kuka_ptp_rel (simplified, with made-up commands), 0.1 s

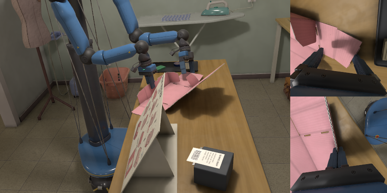R joints -27 10 95 -4 -95 -66, 493 -26 51, 19 1 -98, -98 -3 -19, 6. L joints 15 10 89 25 -83 -10, 561 247 42, 35 -34 -87, 0 93 -36, 94. Torso joints 770. Base. Camera 1402 -1095 749, -59 65 -48, 77 63 -10

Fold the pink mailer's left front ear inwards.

R: GRIP(0.2)
L: PTP_REL {A1 1.19, A2 0.47, A3 -0.44, A4 3.38, A5 -1.26, A6 -0.12}
L: GRIP(93.9)
